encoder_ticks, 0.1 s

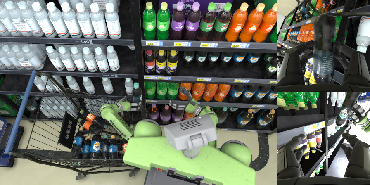R joints -16 -19 27 107 91 -64 -132, 463 118 1054, 38 92 3, -92 38 2, 102, tips 18 -59 147, 18 58 147, -18 59 147, -18 -59 147. L joints 63 -22 51 90 122 -145 -84, 406 371 961, 68 -50 -53, 43 87 -26, 50, tips 18 34 146, 18 -32 146, -18 -35 145, -18 37 146. Torso joints 685. Base. Camera -250 86 2432, 43 17 -88, 27 -96 -5
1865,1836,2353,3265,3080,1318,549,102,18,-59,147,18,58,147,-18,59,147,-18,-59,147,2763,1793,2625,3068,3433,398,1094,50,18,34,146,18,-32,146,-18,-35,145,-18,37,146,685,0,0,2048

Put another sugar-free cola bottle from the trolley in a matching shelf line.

1866,1835,2353,3266,3080,1317,548,102,18,-59,147,18,59,147,-18,59,147,-18,-59,147,2676,1811,2587,3065,3466,433,988,36,18,-2,133,18,17,122,-17,15,121,-17,-14,124,685,0,0,2048
